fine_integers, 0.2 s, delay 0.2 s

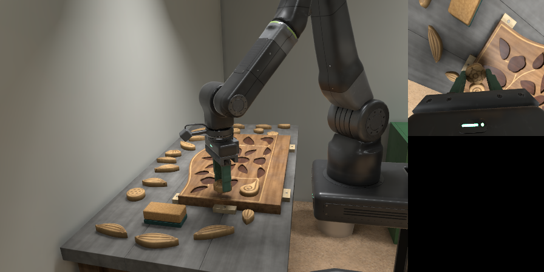R 404 218 873, 0 1 -100, 57 -82 -1, 45. Base. Camera 213 954 1259, 29 -90 -32, -96 -28 -7
40405,21804,87316,-29878,-9389,23,4538,0,0,0

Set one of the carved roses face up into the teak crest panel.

46201,13617,86772,-30956,-5359,-21,3644,-3,22,4
